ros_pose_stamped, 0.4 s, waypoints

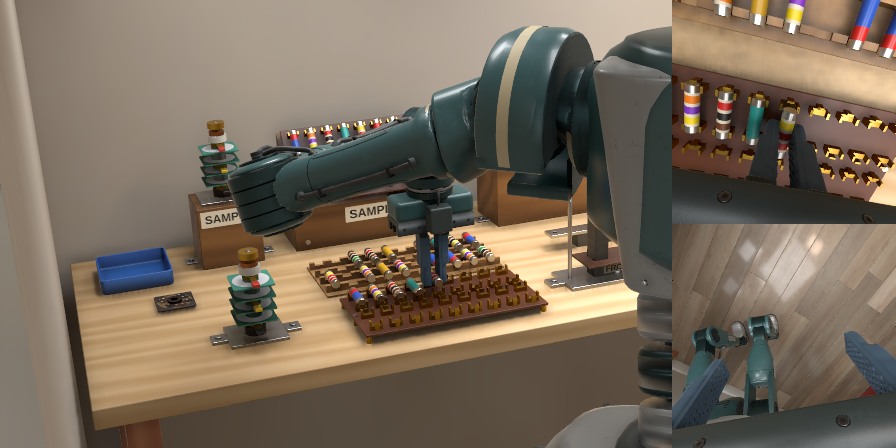R 306 -294 289, 0 0 -100, 0 -100 0, 110. L 298 458 41, 0 -1 -100, 71 -71 0, 11. Base. Camera -1017 -179 648, 81 48 -34, 49 -87 -7
right_pose: {position: {x: 0.3060, y: -0.2945, z: 0.2886}, orientation: {x: -1.000, y: 0.000, z: 0.000, w: 0.000}}
right_gripper: {position: 0.1100}
left_pose: {position: {x: 0.2976, y: 0.4575, z: 0.0409}, orientation: {x: 0.924, y: 0.382, z: -0.002, w: 0.003}}
left_gripper: {position: 0.0109}
base: {forward: 0.0000, left: 0.0000, turn_left: 0.000}

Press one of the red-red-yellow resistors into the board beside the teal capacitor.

left_pose: {position: {x: 0.2980, y: 0.4577, z: 0.0217}, orientation: {x: 0.924, y: 0.382, z: -0.001, w: 0.004}}
left_gripper: {position: 0.0000}
